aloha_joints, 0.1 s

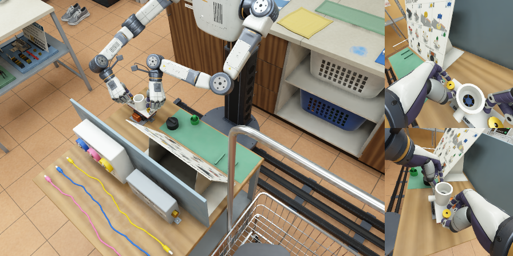R joints 45 35 -42 72 92 -77 -33, 565 -172 83, -35 22 -91, 53 85 0, 18, tips 15 24 124, 15 70 126, 6 43 74, -10 40 66, -21 39 60. L joints 50 0 -74 86 4 -109 136, 559 -52 85, 38 -21 -90, -47 -88 1, 18, tips 15 -24 124, 15 -70 125, 7 -43 74, -9 -40 66, -21 -39 59. Torso joints 818. Base. Camera 1075 786 1146, -41 -45 -79, -65 75 -8
[0.866, 0.006, -1.294, 1.494, 0.073, -1.899, 2.369, 0.18, 0.015, -0.024, 0.124, 0.015, -0.070, 0.125, 0.007, -0.043, 0.074, -0.009, -0.040, 0.066, -0.021, -0.039, 0.059, 0.793, 0.610, -0.741, 1.257, 1.603, -1.342, -0.574, 0.18, 0.015, 0.024, 0.124, 0.015, 0.070, 0.126, 0.006, 0.043, 0.074, -0.010, 0.040, 0.066, -0.021, 0.039, 0.060, 0.818, 0.000, 0.000, 0.000]

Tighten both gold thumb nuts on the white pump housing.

[0.865, -0.015, -1.294, 1.465, 0.066, -1.932, 2.395, 0.18, 0.015, -0.024, 0.124, 0.015, -0.069, 0.125, 0.007, -0.043, 0.074, -0.009, -0.040, 0.066, -0.021, -0.039, 0.059, 0.811, 0.597, -0.750, 1.231, 1.611, -1.376, -0.616, 0.18, 0.015, 0.024, 0.124, 0.015, 0.069, 0.125, 0.006, 0.044, 0.074, -0.010, 0.040, 0.066, -0.021, 0.039, 0.059, 0.818, 0.000, 0.000, 0.000]
